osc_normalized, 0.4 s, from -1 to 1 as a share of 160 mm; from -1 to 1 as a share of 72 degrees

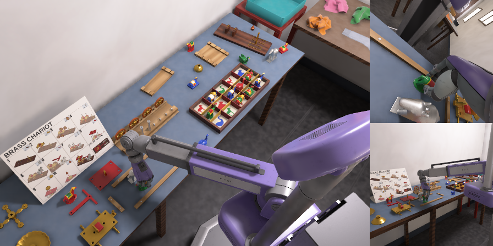R 462 351 50, -2 17 -98, -99 -13 0, 18, tips 16 29 122, 24 63 123, 6 62 123, -8 30 73, -16 29 64. Base. Camera -113 593 1405, 46 -35 -82, -55 -84 5

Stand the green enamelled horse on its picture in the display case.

[-0.003, 0.000, 0.183, -0.001, -0.006, 0.000, 0.92, 0.000, 0.000, 0.000, 0.000, 0.000, 0.000, 0.000, 0.000, 0.000, 0.000, 0.000, 0.000, 0.000, 0.000, 0.000, 0.000, 0.000, 0.000]
